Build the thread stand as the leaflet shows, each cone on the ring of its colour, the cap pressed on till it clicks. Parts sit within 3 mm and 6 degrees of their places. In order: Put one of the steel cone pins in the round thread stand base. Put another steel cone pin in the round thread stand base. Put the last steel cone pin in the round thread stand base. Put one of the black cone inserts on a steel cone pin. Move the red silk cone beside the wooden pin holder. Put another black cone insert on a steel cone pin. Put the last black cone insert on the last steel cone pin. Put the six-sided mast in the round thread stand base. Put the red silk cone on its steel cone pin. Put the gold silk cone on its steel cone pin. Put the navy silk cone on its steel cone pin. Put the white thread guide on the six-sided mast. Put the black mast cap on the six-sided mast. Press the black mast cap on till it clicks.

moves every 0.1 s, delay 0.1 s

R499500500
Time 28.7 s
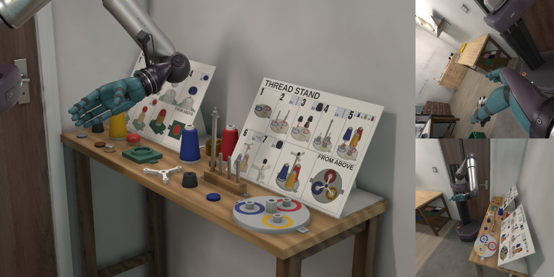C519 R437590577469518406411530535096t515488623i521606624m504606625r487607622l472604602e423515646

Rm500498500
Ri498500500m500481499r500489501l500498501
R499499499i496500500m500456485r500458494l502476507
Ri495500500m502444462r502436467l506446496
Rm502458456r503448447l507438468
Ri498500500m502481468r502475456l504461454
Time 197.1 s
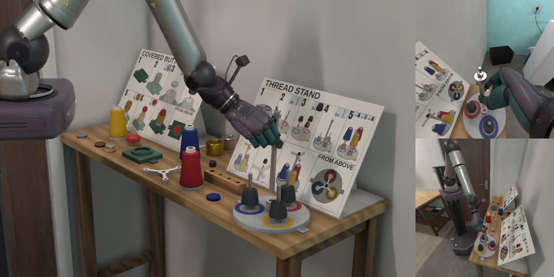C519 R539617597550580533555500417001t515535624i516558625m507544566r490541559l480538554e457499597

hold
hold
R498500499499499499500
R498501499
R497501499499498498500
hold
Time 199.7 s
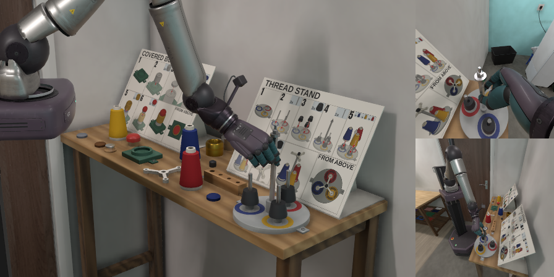C519 R538630597550580534558498418001t515535624i516558625m507544566r490541559l480538554e465508594

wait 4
Rt501505499i501495499l500500501
Rt500502500i500498500l500500501
Rt500499500i500501500l500500499
Rt500497500i500503500l500500499
Rt500495499i499505499
Rt500482499i499518499m500499503r500500502l500500502
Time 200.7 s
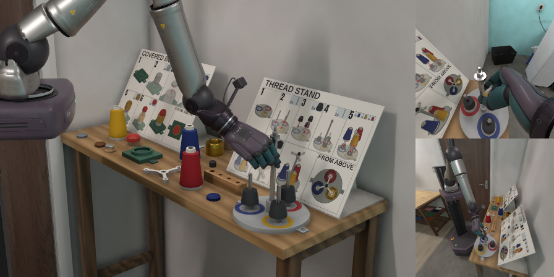C519 R538630597550580534558498418004t515533624i516560626m507544566r490541559l479538553e466509594

Rt500478500i499523500m500499505r500500504l500501504
Rm500500505
Rm500500505l500500502
Rr500500502l500500502
hold
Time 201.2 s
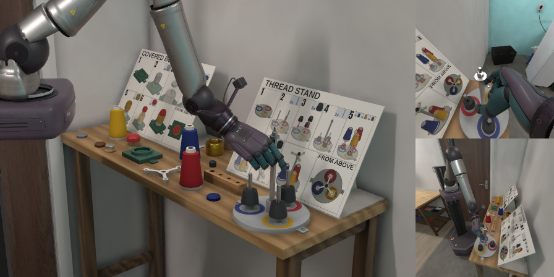C519 R538630597550580534558498418038t515511624i515583626m507543573r490541563l479538557e466509594

Rr500500502
Rr500500502l500501501
R499498499
R497497498
R489494493
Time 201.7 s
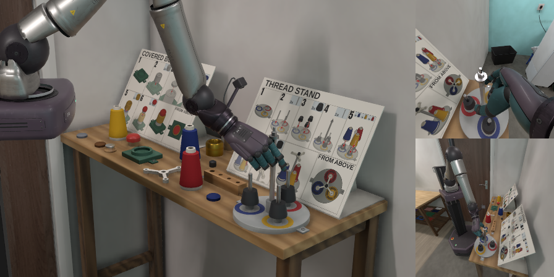C519 R538630597550580534558498418038t515510624i515583626m507543574r490541565l478539559e466509594

R480491488500499500500
R471490488500494501500
R466491494500488501500
R467495505500482501500
R470498516500478500500
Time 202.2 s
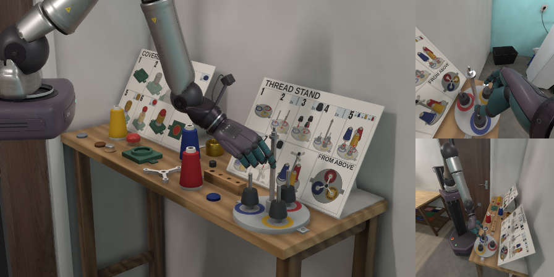C519 R530627594547580537563498422038t515510624i515583626m507543574r490541566l478539559e463505590

R473500523500475500500
R475501526500473500500
R475501527500473500500
R475501527500472501500
R475501527500473501500
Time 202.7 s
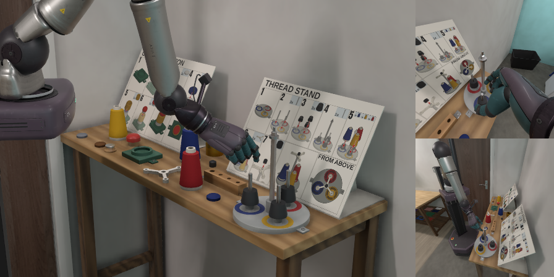C519 R520628603533581549585498447038t515510624i515583626m507543574r490541566l478539559e460503580

R476502527500473501500
R476502527500473500500
R476501528500473500500
R476501528500472500500
R476501528500472500500
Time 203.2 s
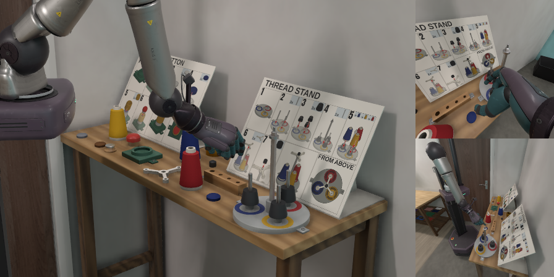C519 R510628614513581557598499480038t515510624i515583626m507543574r490541566l478539559e459504572

R476501528499473501500
R476501528499473501500
R476501529499473501500
R477502529500473500500e502511485
R477505530500474500500
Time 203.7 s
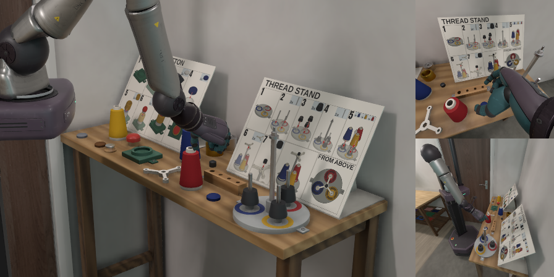C519 R500629626491582557599500516038t515510624i515583626m507543574r490541566l478539559e459507565

R477508530500477500500
R480513528500483501500
R484515524500489500500
R489513516
R493509510
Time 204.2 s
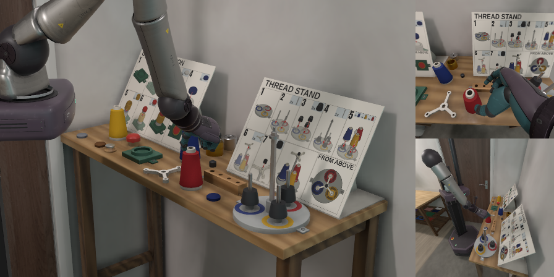C519 R492634637476582552591500541038t515510624i515583626m507543574r490541566l478539559e463513564

hold
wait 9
R499499500
hold
hold
R497505504
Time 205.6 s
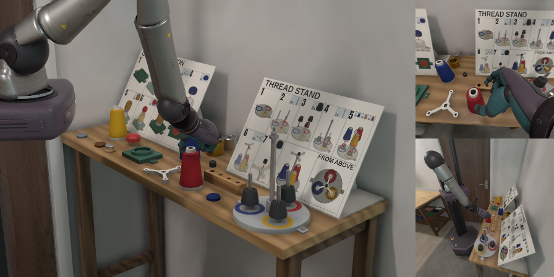C519 R491635638476582552591500541038t515510624i515583626m507543574r490541566l478539559e464514565

R495510508
R494515512
R493516513
R494515512
R494513510
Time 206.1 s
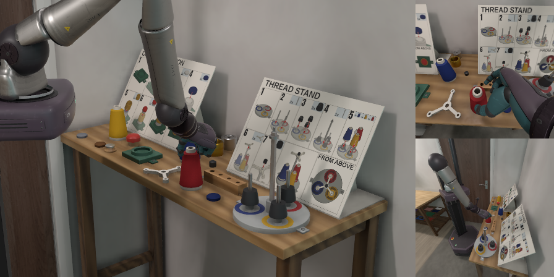C519 R490639642476582552591500542038t515510624i515583626m507543574r490541566l478539559e467517569

R495510508500500500500
R496506505
hold
R499501501
hold
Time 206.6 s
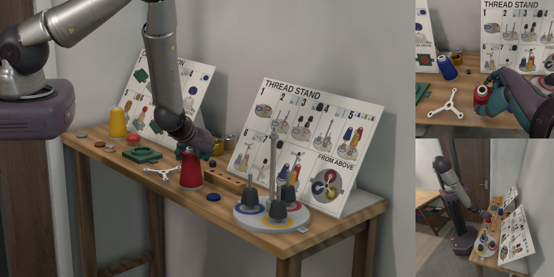C519 R489642644476582552591500541038t515510624i515583626m507543574r490541566l478539559e470520572

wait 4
Rt500505500i500496500
hold
Rt500505500i500496500
Rt500504500i500495500
Rt500504500i500495500
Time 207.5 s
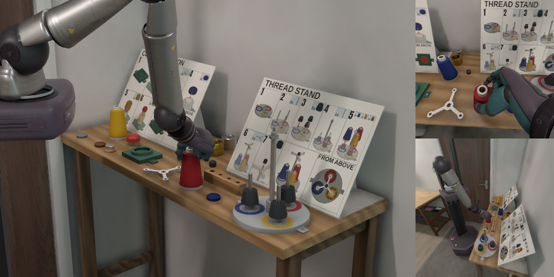C519 R489643644476582552591500541032t515514624i515580626m507543574r490541566l478539559e470520573

Ri500494500
Rt500499500i500494500
Rt500499500i500498500
Rt501505500i501495499
Rt501511499i501492498m500500497r500500497l501500497
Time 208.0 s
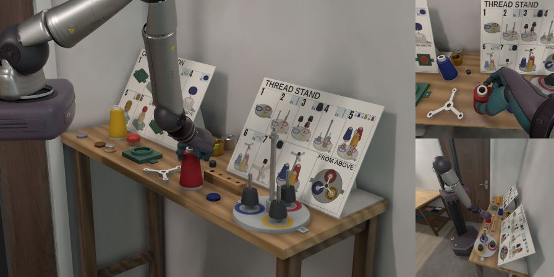C519 R489643644476582552591500541028t515515624i515574626m507543574r490541566l478539559e470520573

Rt501510499i501491498
Ri501490499m500500497
Rm500500497r499500497l501501498
Rm500500497l501501498
Rt500509499i501490498m500500497r500500497l500500498
Rm500500497r500501497l500500498
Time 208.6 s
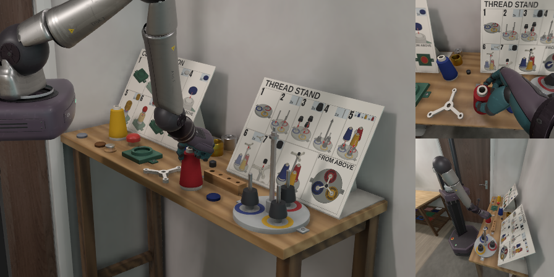C519 R489643644476582552591500541026t515517625i515573626m507543568r490541561l479540555e470520572

hold
R499494499i501491498m500500497r500501497l500501498
R499484499
R502472498
R506462495500499500500m500501498r500501499l500501499
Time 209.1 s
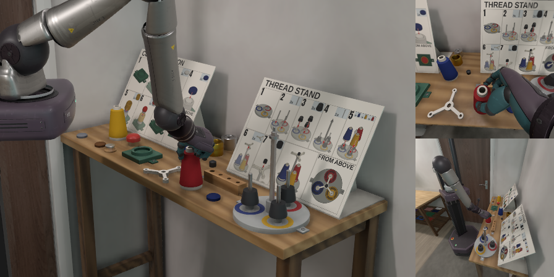C519 R489641644476582552591500541026t515517625i515573625m507543565r490542557l478541552e469519572

R515458490500497500500e475475472
R528460483500495500500e476477475
R539464476500494500500e481479488
R548468470500493500500e487480506
R553469467500492500500
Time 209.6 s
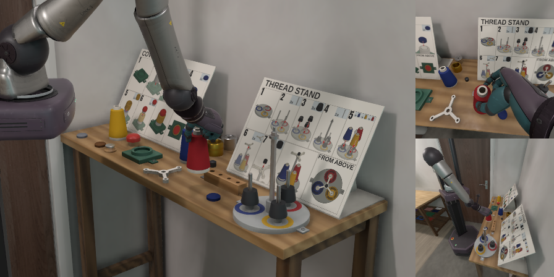C519 R496627641474582551589500545026t514517625i515573625m507544563r490542557l478542551e461509565

R554470465500490500500
R555470464499490501500
R556469464499490501500
R556470464499490501500
R557472464500490501500e516519505
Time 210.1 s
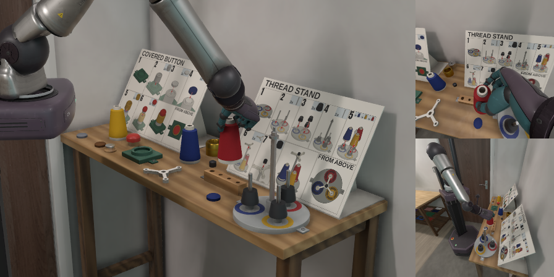C519 R517616627469582548583499555026t514517625i515573625m507544563r490542557l478542551e460505573

R558476463500490500500e521529500
R560481462500491500500e525539497
R558488463500491500500e528548497
R552497468500492500500e528554497
R542506474500493500500t502509499m500501500r499501499l500500499
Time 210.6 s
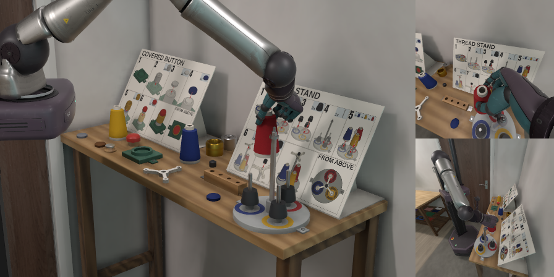C519 R539607613462582544576500565026t514517625i515573625m507544563r490542557l478542551e468516574

R527513483
R514515491
R505512497
R501508499
hold
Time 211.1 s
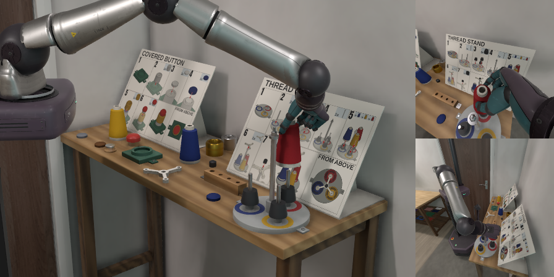C519 R550611606459582541571500570027t515517625i515573625m507545563r490543556l478542551e475531573

hold
hold
hold
hold
hold
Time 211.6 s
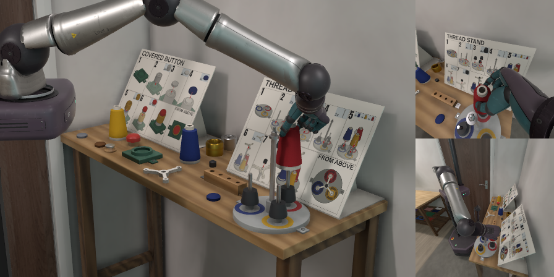C519 R551612606460582541571500570027t515517625i515573625m507545563r490543556l478542551e475532573

hold
R499500499499500500500
R499502499
R499504499
R499507499
R499509499
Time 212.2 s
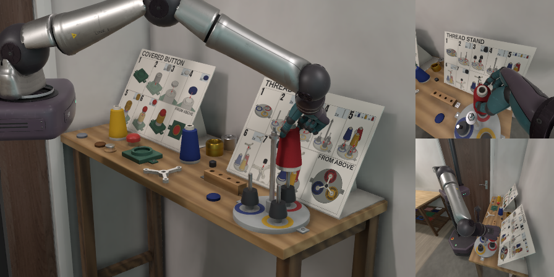C519 R551613606459582540571501570027t515517625i515573625m507545563r490543556l478542551e476532573

R499512499
R499518500
R498525500
R498532500
R499537500e507530496
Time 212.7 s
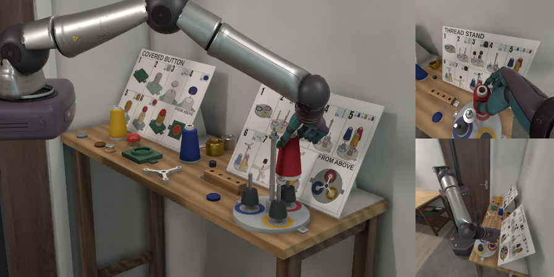C519 R551620606459582540571501570027t515517625i515573625m507545563r490543556l478542551e477536573

R499538500
R499537500500500500500
R499531499
R498526500
R499520500
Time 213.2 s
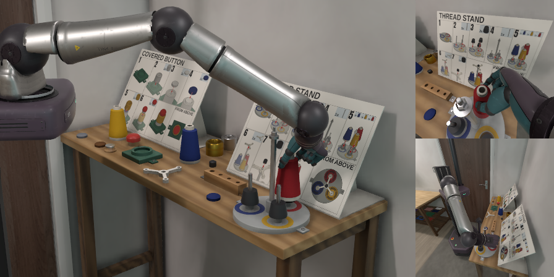C519 R551634606459582540571501570027t515517625i515573625m507545563r490543556l478542551e479547572

R498515500
Rt500510499
hold
R499501500
hold
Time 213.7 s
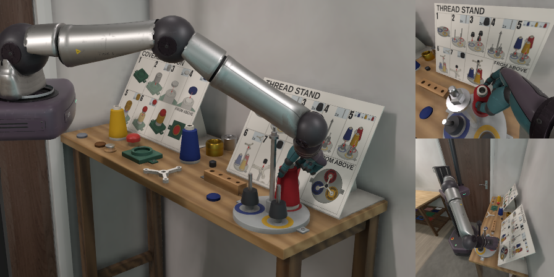C519 R551639606459582540571501570027t515517625i515573625m507545563r490543556l478542551e480551573

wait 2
Rt501507499i501494499
Rt500502500i500498500
R499498500t500499500i500501500
Rt500497500i500503500
Rt500495500i500505500
Rt500492500i500509500m500499505r500498504l501499504
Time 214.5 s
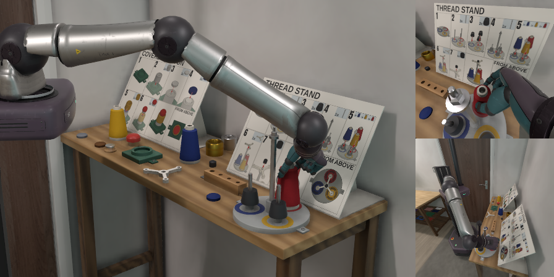C519 R551639606459582540571501570030t515515625i515575625m507545563r490543556l478542551e480551573

Rt500495500m500498507r500499504l500499503
Rt500498500m500498507r500498507l501498506
Ri500501500m500500506r500499504l500499502
Rm500500505r500500503l500500502
R499497499r500500502l500500502
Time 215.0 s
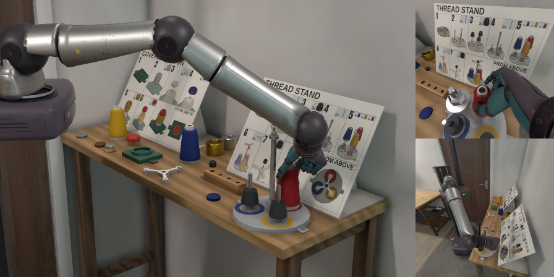C519 R551639606459582540571501570039t515510625i515583625m507543571r490541562l478540556e480551573

R504490494r500500502
R509481490r500500502
R510474497500501500500r500500502l501500502
R505471511501502500500
R494473534501502501500r500499501
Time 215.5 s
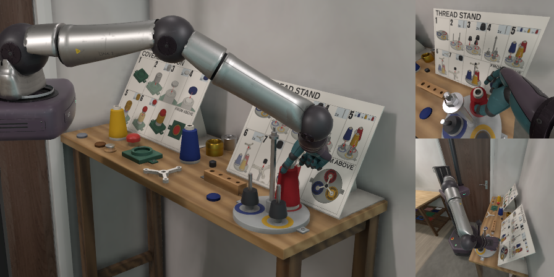C519 R554633605460582541572501569038t515510625i515583626m507543574r490541566l479540559e480550573

R483478552502503501500e496458516
R475484563501503501500e493454519
R470487567501504501500e492456520
R465489568501504501500e490458521
R461490567502504501500e490463519
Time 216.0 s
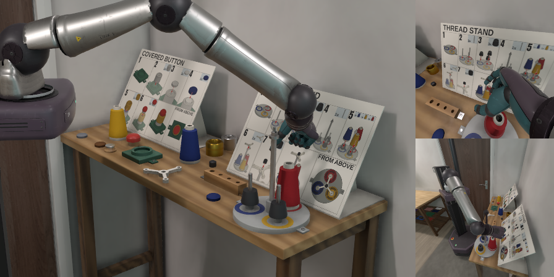C519 R547626625460581544575501567038t515510625i515583626m507543574r490540566l479540559e478536578

R457492565502504501500e489466517
R455494563502504501500e489470514
R452496561502504501500e489474512
R449497559502504501500e490478510
R447498557502504501500e491482507
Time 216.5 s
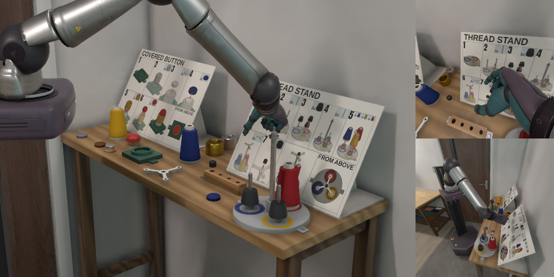C519 R531624650462579548578500562038t515510625i515583626m507543574r490540566l479540559e474523585

R446499556501504501500e493487505
R446499556501504501500e496493502
R445500555501504501500e500500497
R446499555502504501500e505511489
R447500554502504501500e511526477
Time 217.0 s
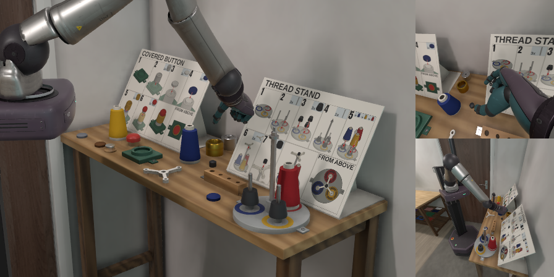C519 R511624672464577552582500558038t515510625i515583626m507543574r490540566l479540559e471518586

R455499545e513532478
R462499535501502501500e507515500
R469499527e499492527
R472499525501501501500e492478546
R472499528501502501500e487473558
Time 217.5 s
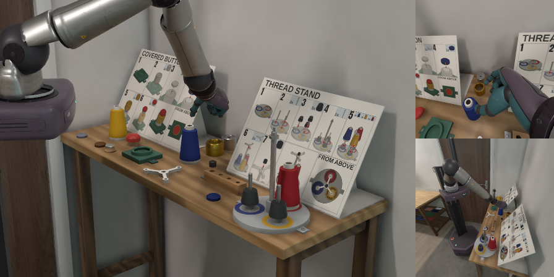C519 R496624688464576554583500555038t515510625i515583626m507543574r490540566l479540559e474524584

R466499536501503501500e481473569
R457499544501504500500e475474579
R451499551502504500500e469478583
R447499553502505500500e465484580
R445501552502505500500e462489575
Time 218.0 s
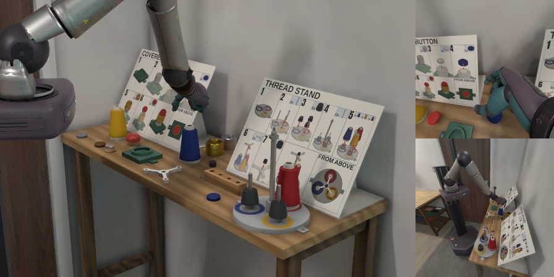C519 R481624704465574557585500552038t515510625i515583626m507543574r490540566l479540559e467514610

R443501549502505500500e458493570
R440504546501505501500
R437505544501504501500
R435506541501504501500
R433508538502504500500
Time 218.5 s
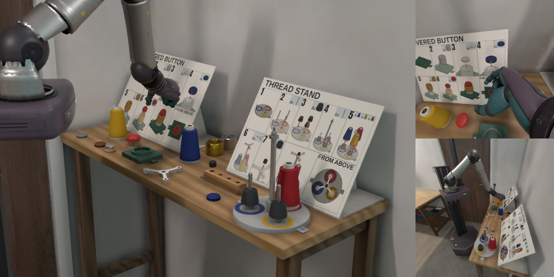C519 R459625724467573560588500547038t515510625i515583626m507543574r490540566l479540559e452511636

R431509535502504500500
R433512533502504500500
R438514532
R447517530501503501500
R461518525
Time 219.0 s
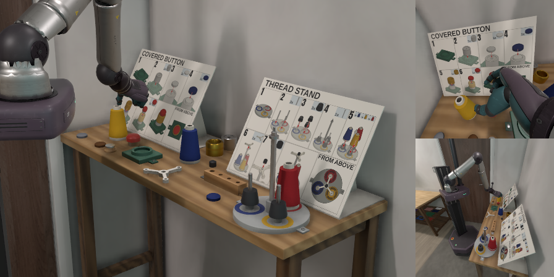C519 R435630738470571564590500543038t515510625i515583626m507543574r490540566l479540559e435514655

R475517519
R487512512
R494507507
hold
hold
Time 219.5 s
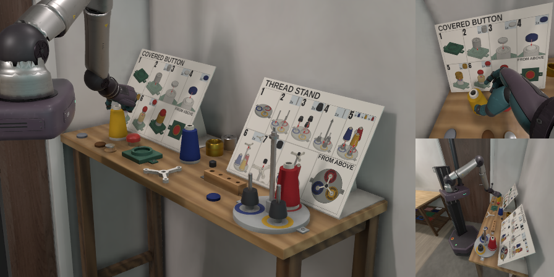C519 R427635744470571564591500541038t515510625i515583626m507543574r490540566l479540559e428520663

hold
R499499499
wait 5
R500499498
hold
hold
hold
R497504503
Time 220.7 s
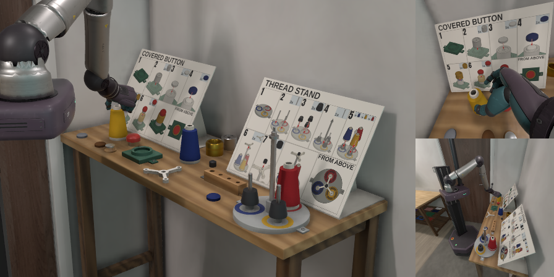C519 R427635744470571564591500542038t515510625i515583626m507543574r490540566l479540559e428521663

R495509507
R494514511
R493516513e490518513
R494515512e490516512
R494513510e491515511
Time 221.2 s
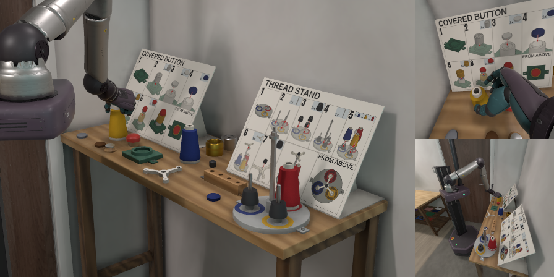C519 R425639748470571564591500542038t515510625i515583626m507543574r490540566l479540559e427524665

R495509508e494512508
R497506505e497509505
hold
R499501500
hold
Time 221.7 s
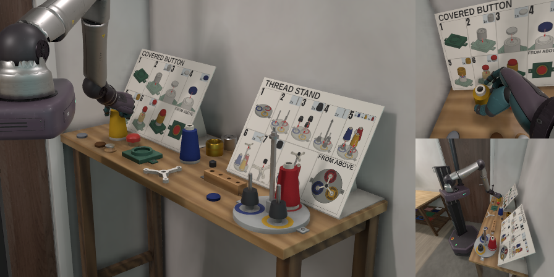C519 R424643751470571564591500542038t515510625i515583626m507543574r490540566l479540559e424529668

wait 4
Rt500503500i500495500
hold
hold
Rt500503500i500495500
Rt500503500i500495500
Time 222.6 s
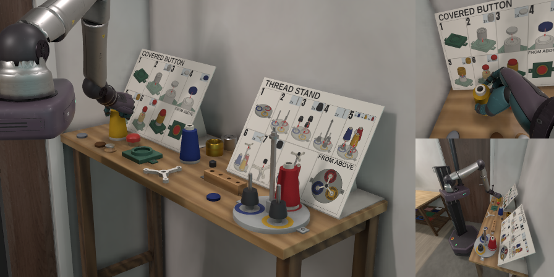C519 R424643751470571564591500542034t515512625i515579626m507543574r490540566l479540559e424529668

Rt500503500i500495500
Rt500504500i500498500
Rt500505500i500500499
R499499499t500500499i500498500
Rt501503499i501493499r500500499
Rt500507499i501488499m500500497r500500497l500500497
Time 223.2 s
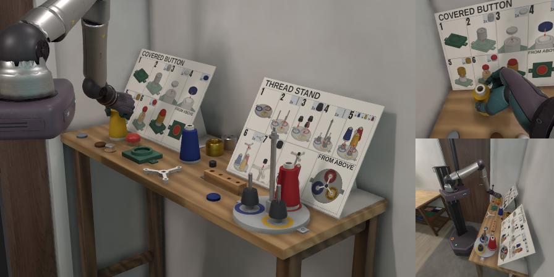C519 R424643751470571564591500542028t515516625i515576625m507543574r490540566l479540559e424529668

Rt501509499i501490498
Rt501510499m500500497r500500497l501500497
Rm500500497r500500497l501501498
Rm500500497l501501498
Ri501491499m500500497r500500497l500500498
Rm500500497r500501497l500500498
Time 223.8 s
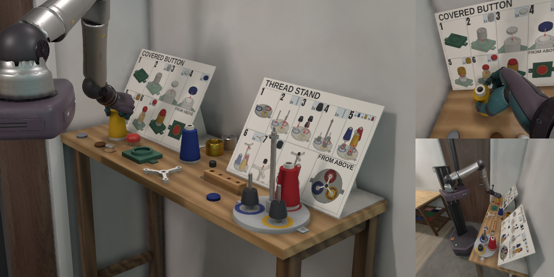C519 R424643751470571564591500542027t515516624i515573625m507543569r490540561l479540555e424529668

hold
Rm500500497r500501497l500501498
R499493499
R499483499
R500470498m500501498r500501499l500501499
R501458497
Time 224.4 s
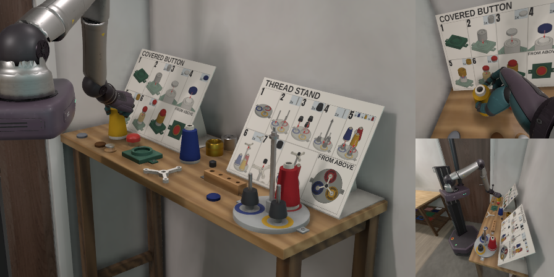C519 R424641751470571564591500542027t515516624i515573626m507543565r490541557l478541552e424528668

R504448494
R507439490m500501499r500501499
R510433487
R512429483
R514428482
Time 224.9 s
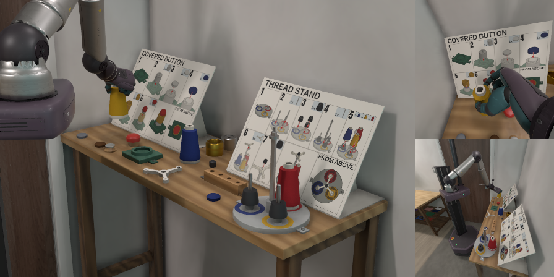C519 R426620748471571564591500541028t515516624i515573626m507545562r490542556l478542551e423511659

R514427481
R516428479
R518429475500501500500
R522434469500503500500
R527441461500505500500
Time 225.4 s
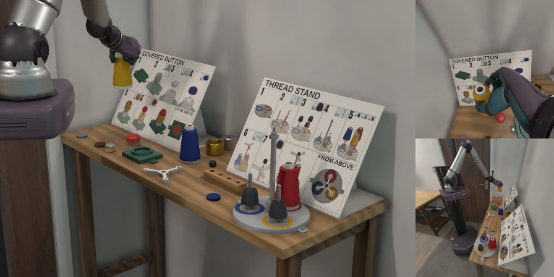C519 R432593741471571564591500541028t515516624i515573626m507545562r490542556l478542551e418491641

R531452454500507500500
R536465446500509500500
R539477441500511500500
R541487438500512500500
R542494437500512500500
